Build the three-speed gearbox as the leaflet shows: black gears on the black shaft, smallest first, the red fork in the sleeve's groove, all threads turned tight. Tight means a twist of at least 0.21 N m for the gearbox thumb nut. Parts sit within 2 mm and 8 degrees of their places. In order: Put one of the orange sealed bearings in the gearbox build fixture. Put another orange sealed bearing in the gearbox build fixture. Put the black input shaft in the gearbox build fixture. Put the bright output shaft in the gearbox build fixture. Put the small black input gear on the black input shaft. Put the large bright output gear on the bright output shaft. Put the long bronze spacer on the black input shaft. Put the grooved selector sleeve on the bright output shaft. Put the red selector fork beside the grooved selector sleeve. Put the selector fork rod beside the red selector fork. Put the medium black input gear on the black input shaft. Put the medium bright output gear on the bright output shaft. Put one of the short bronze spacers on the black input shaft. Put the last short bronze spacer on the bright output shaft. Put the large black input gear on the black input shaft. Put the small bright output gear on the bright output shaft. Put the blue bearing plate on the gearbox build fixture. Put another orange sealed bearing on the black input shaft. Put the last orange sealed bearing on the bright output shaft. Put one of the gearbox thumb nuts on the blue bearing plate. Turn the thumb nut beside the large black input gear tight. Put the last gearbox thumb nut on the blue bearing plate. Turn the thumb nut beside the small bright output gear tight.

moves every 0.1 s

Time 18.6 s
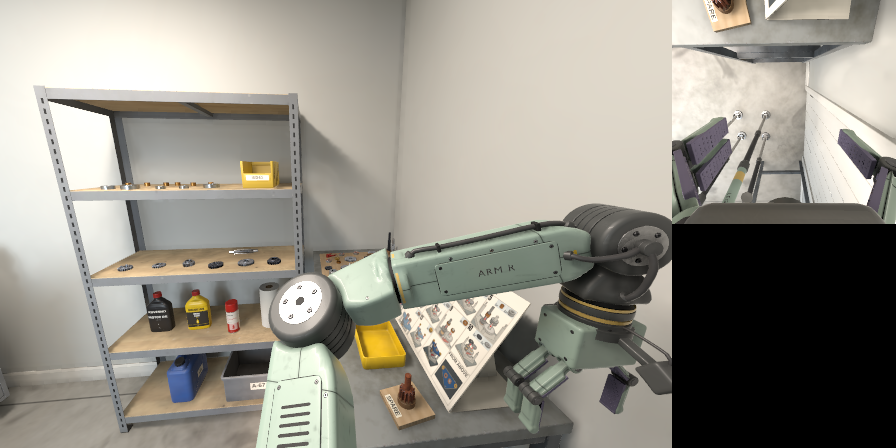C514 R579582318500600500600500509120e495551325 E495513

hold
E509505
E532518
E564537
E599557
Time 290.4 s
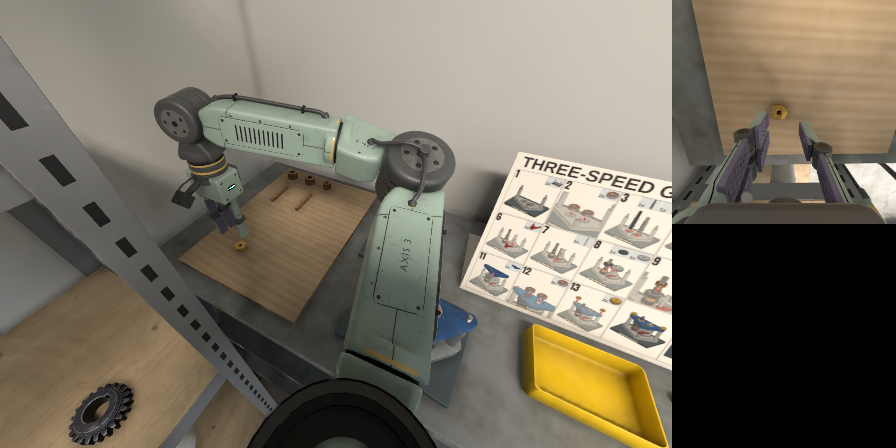C545 R444602351501600499589499454037e530553328 E503544

R497520502500494501500
R499510500500497501500
hold
hold
hold
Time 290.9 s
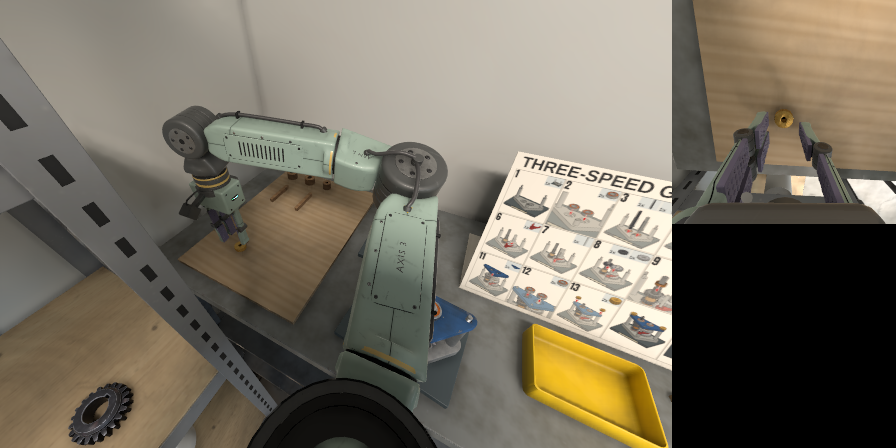C545 R443608352500600500591500459037e530557329 E503544

hold
hold
hold
R500501500
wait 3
R501506501e501499500
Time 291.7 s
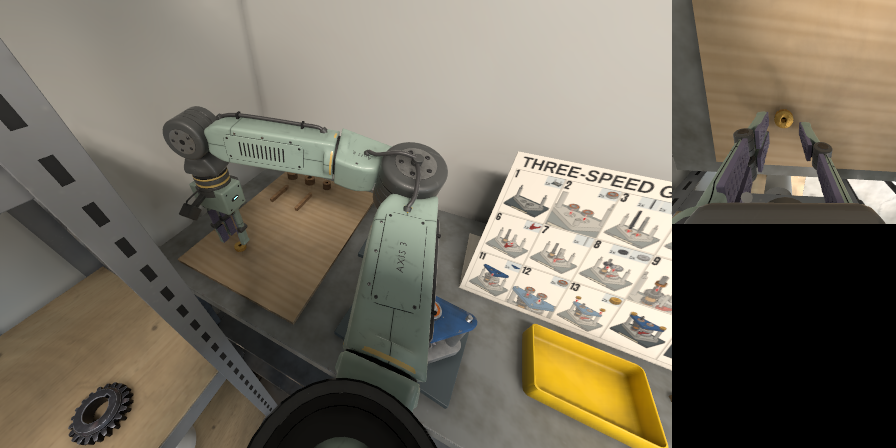C545 R443608352500600500591500459037e530557329 E503544

R501512501
R500516501
R499517500
R500514501
R500509500
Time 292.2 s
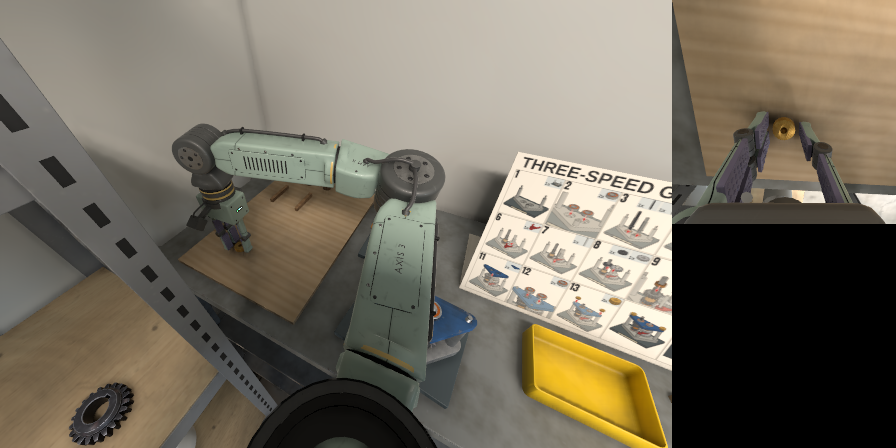C545 R443616352500600500591500459037e530560330 E503544

R500504500
R500501500
hold
R500500500500500500480
hold
R500500500
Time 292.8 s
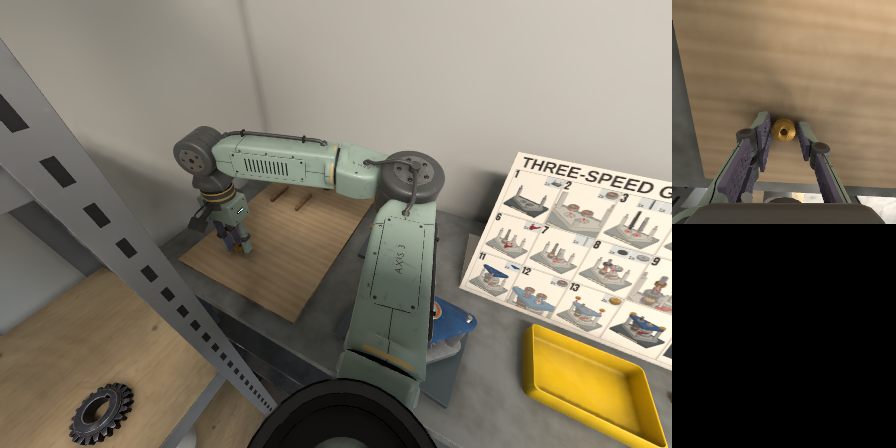C545 R443616352500600500591500459030e531561330 E503544

hold
hold
hold
hold
hold
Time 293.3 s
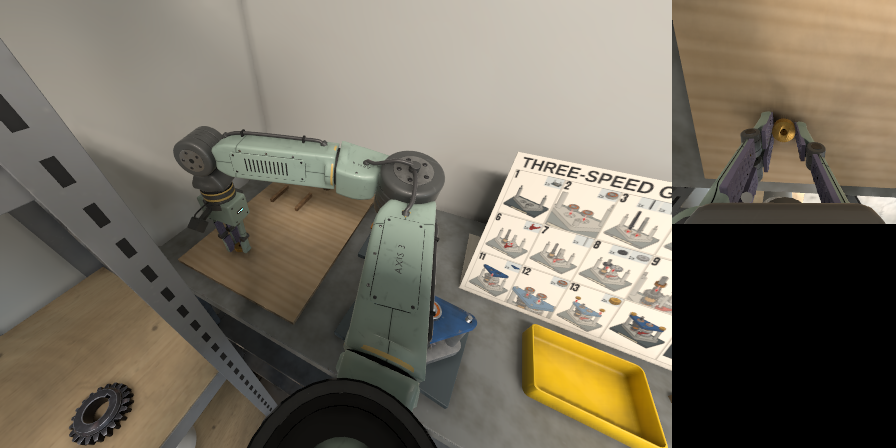C545 R443616352500600500591500459026e531561330 E503544

hold
hold
R500492500500499500500
R501482500500498500500
R504467498501494500500e501483495
R509456495500490499500e505479492
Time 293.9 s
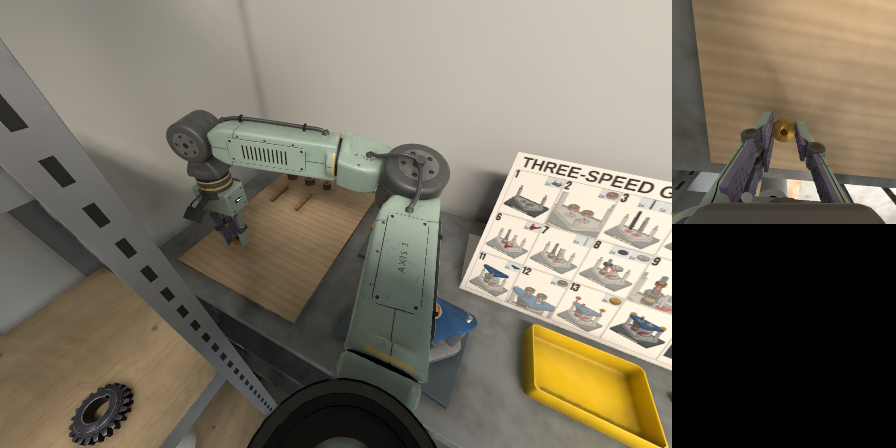C545 R444607352500600500594500465026e531557329 E503544

R518453490500487500500e513480489
R528459485500485500500
R538469480500484500500
R545478477499483499500
R548486475499483499500e542501477
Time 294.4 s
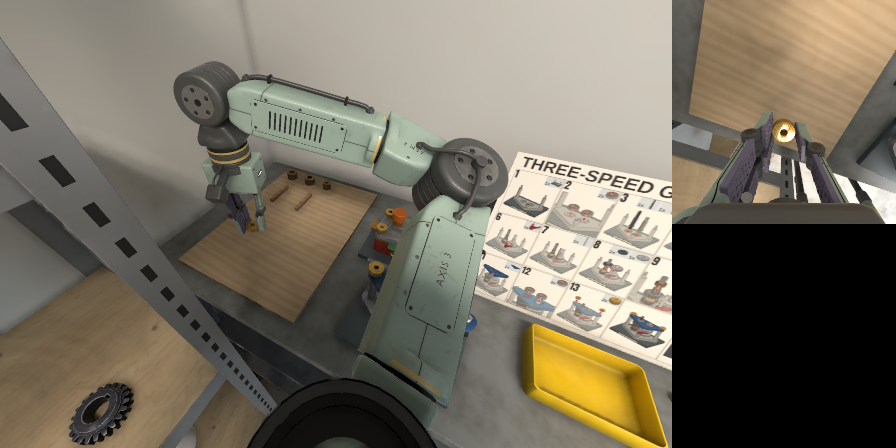C545 R462589342500600501600500492026e544552322 E503544

R549489475499482499500e545493468
R549491474499481499500e543496466
R548491474499481499500e542497463
R548492474499480500500e541499460
R547491475499481499500e538497456
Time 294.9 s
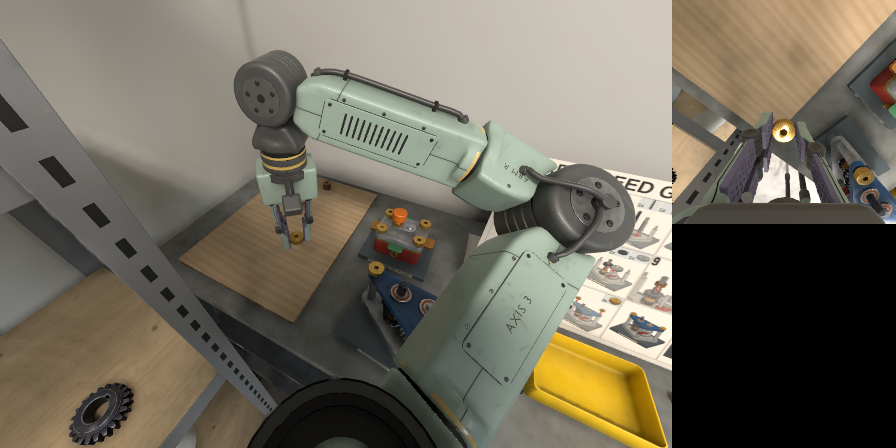C545 R486585329499600501597500526026e566550303 E503544

R548492475499481499500e535499453
R547492475500481499500e532496447
R547491475500480500500e530495440
R548491474499480500500e526497438
R549491474499480499500e521498436
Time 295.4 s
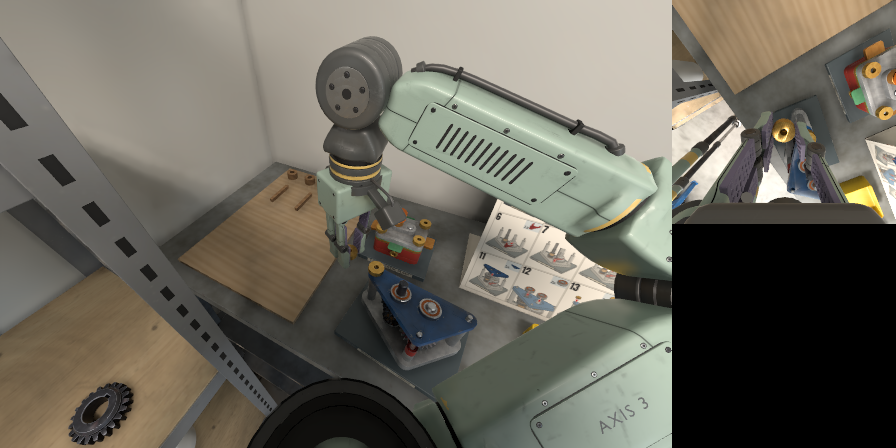C545 R511580316500600501582500557026e583549275 E503544

R550491474499480499500e516498433
R549491474499481500500e510497431
R549491474499482500500e505498429
R549491474500483499500e499498432
R548492475500483499500e493499436
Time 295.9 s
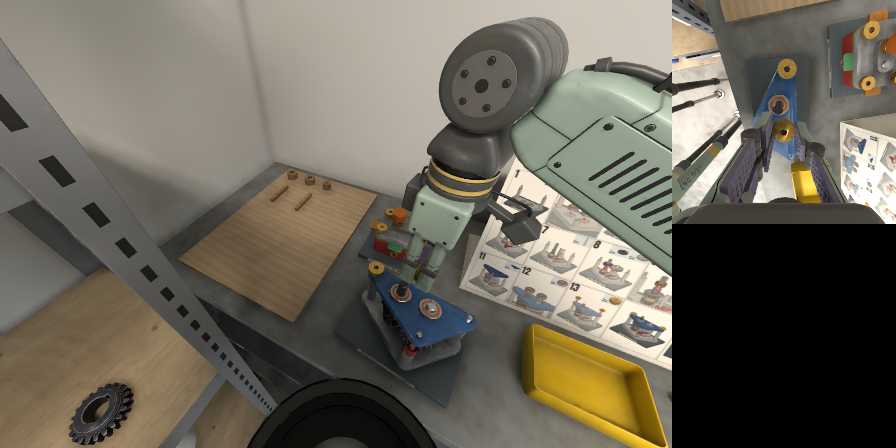C545 R536575302500600501559500580026e587549239 E503544

R547497476500484500500e489500439
R545505477499486500500e487502442
R535518482500488499500e486501452
R521527489500490499500e487501465
R510525495500493499500e493502481
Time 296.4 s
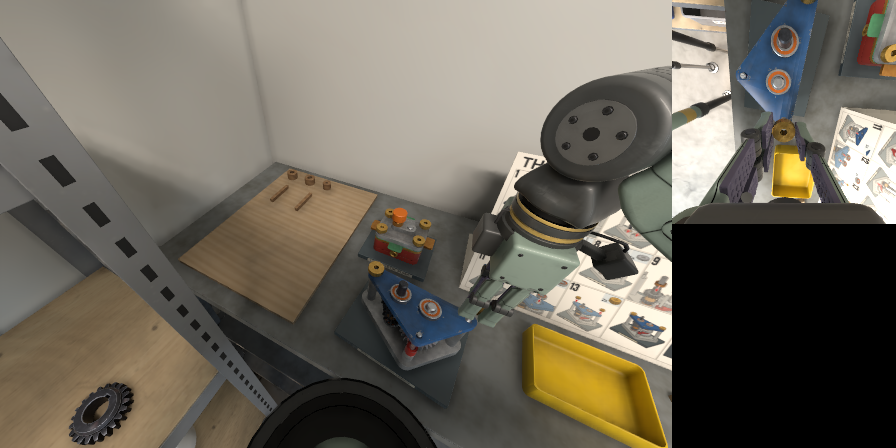C545 R553582293500600500540500592026e581550213 E503544

R503517498500496500500e499505493
R501508500
R500503500
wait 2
R500501500
R500503500
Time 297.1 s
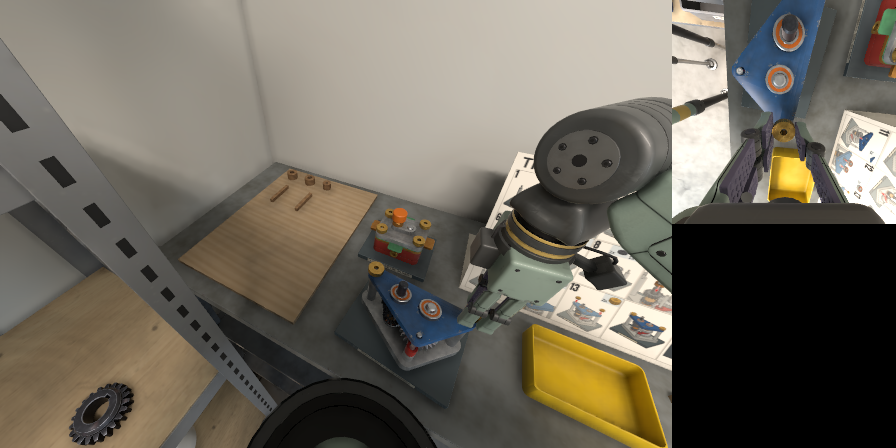C545 R554586293500600500538500593026e581552211 E503544

R499505501
R499506501
R500506500
R500504499
R500502500
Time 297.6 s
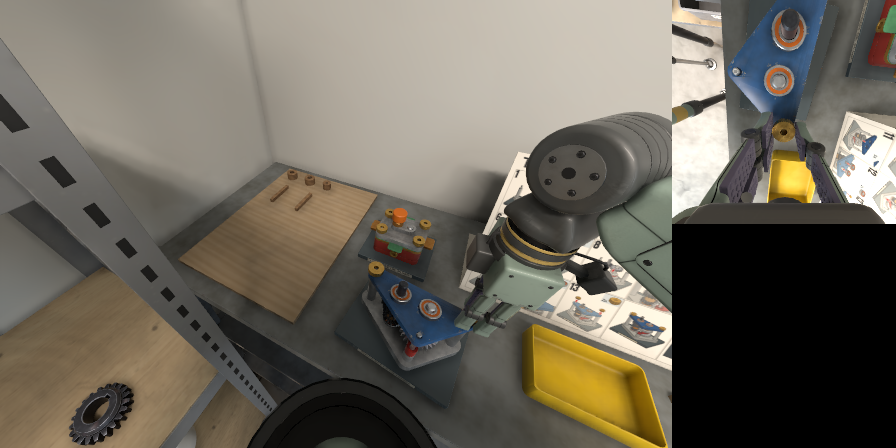C545 R553588293500600500538500593026e581553211 E503544

hold
hold
R500501500500523500500e490484493
R500501500500545500500e485476489
R500501500500556500500e489483492
R500501500500556500500e498497499
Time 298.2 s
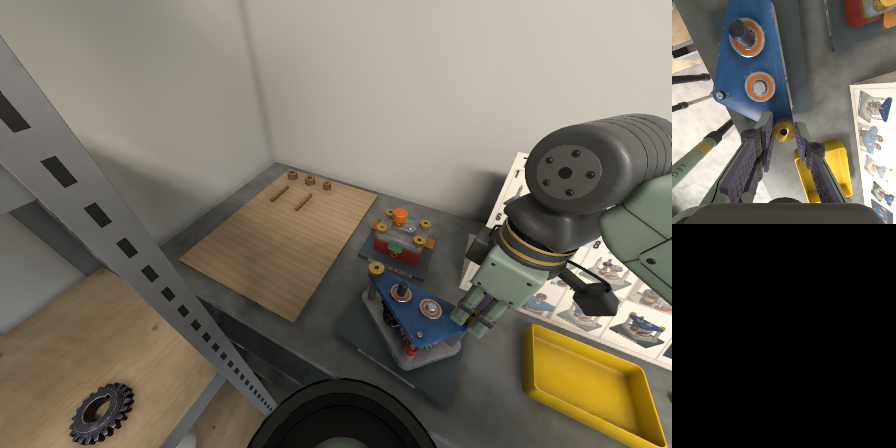C545 R554588293500600500578500562026e577547208 E503544

R500501500500556500500e500500501
R500501500500558500500e500499501
R500501500500557500500e501501501
R500501500500556500500e500500501
R500501500500556500500e500499501
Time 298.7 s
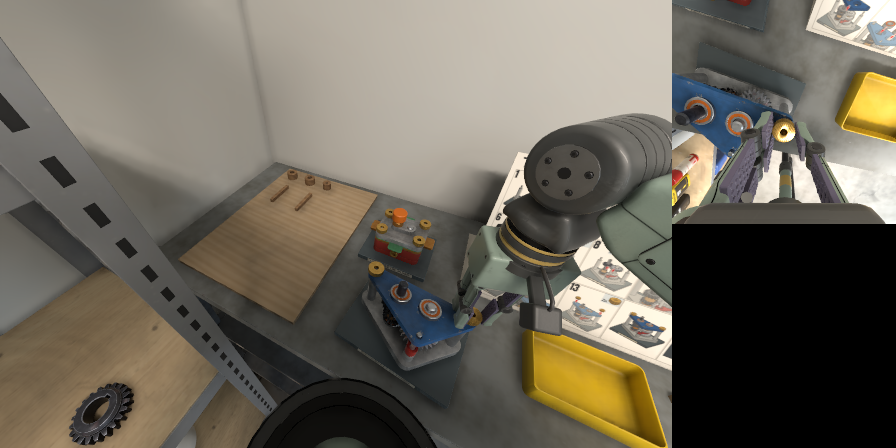C545 R553588293500600500594500467026e577547208 E503544

R500501500500557500500e501501502
R500501500500558500500e500500501
R500500501500557500500e501501502
R500500501500557500500e501501502
R500500501500557500500e500499500
